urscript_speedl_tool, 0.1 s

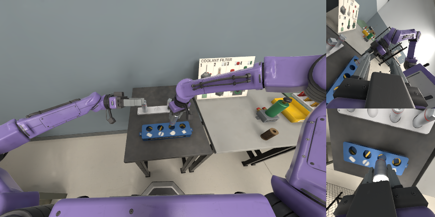R 63 490 343, -15 99 3, 87 11 49, 37. L -105 368 343, 100 0 1, 1 -66 -75, 60. Camera 637, 0 77 64, 100 0 0

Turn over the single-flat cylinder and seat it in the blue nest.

speedl(in_tool([0.017, -0.018, 0.073, -0.27, -0.25, 0.16]), a=5) # right
rq_move(181) # right
speedl(in_tool([-0.001, -0.005, 0.000, -0.01, 0.01, 0.40]), a=5) # left
rq_move(94) # left
